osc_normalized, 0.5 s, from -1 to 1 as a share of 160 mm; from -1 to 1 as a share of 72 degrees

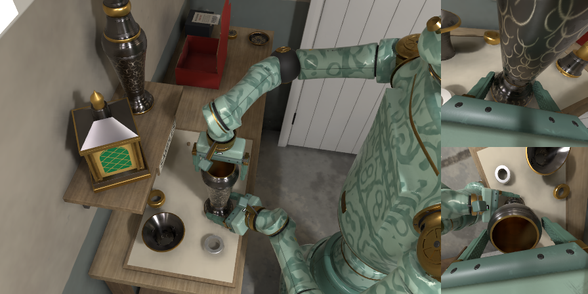R 476 -17 1013, 0 0 -100, 100 -4 0, 110. L 473 -16 834, 81 -39 -44, -44 -90 0, 81. Base. Camera 397 535 1816, 9 -61 -78, -98 -17 2

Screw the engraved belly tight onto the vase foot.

[0.001, 0.000, -0.002, 0.000, 0.000, 0.000, -0.72, 0.000, 0.000, 0.000, 0.000, 0.000, 0.000, -0.27, 0.000, 0.000, 0.000]
